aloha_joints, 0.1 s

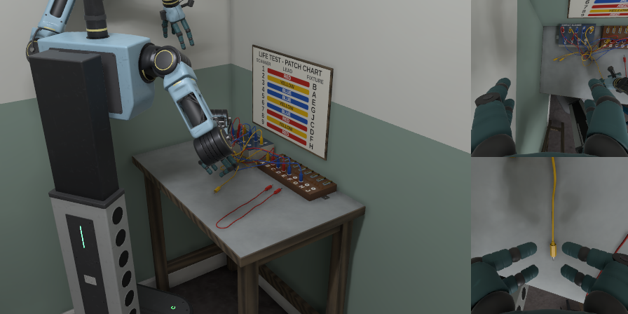R joints -30 38 -3 127 31 -91 120, 259 -292 51, -5 1 -100, -11 -99 0, 30, tips 19 -23 109, 19 23 109, -19 23 109, -19 -23 109. L joints 155 -7 -126 80 -32 71 -64, 445 -61 500, 29 2 -96, -51 -84 -17, 112, tips 19 66 131, 19 -66 131, -19 -66 131, -19 66 131. Torso joints 795. Base. Camera -1132 -926 853, 84 34 -43, 37 -93 -2
[2.699, -0.115, -2.205, 1.402, -0.555, 1.242, -1.109, 1.00, 0.019, 0.066, 0.131, 0.019, -0.066, 0.131, -0.019, -0.066, 0.131, -0.019, 0.066, 0.131, -0.528, 0.657, -0.059, 2.216, 0.545, -1.594, 2.098, 0.27, 0.019, -0.023, 0.109, 0.019, 0.023, 0.109, -0.019, 0.023, 0.109, -0.019, -0.023, 0.109, 0.795, 0.000, 0.000, 0.000]

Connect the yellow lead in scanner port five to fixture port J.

[2.699, -0.115, -2.205, 1.401, -0.554, 1.242, -1.109, 1.00, 0.019, 0.066, 0.131, 0.019, -0.066, 0.131, -0.019, -0.066, 0.131, -0.019, 0.066, 0.131, -0.514, 0.649, -0.075, 2.163, 0.545, -1.567, 2.077, 0.21, 0.019, -0.018, 0.109, 0.019, 0.018, 0.109, -0.019, 0.018, 0.109, -0.019, -0.018, 0.109, 0.795, 0.000, 0.000, 0.000]
